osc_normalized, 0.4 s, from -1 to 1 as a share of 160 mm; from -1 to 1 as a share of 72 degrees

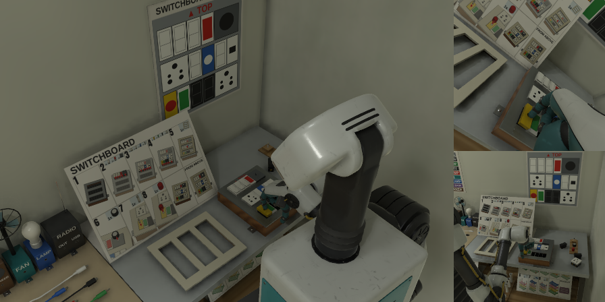R 413 -285 75, 1 0 -100, 99 12 1, 36, tips 15 12 124, 14 83 125, 6 43 73, -10 40 62, -21 39 56. Base. Camera -253 372 1051, 63 -46 -63, -59 -81 0

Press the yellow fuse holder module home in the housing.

[-0.008, 0.005, -0.065, -0.004, -0.002, 0.000, 0.27, 0.000, 0.000, 0.000, 0.005, -0.008, -0.003, 0.000, 0.000, 0.000, 0.000, 0.003, 0.006, -0.003, 0.001, 0.009, 0.000, 0.000, 0.000]
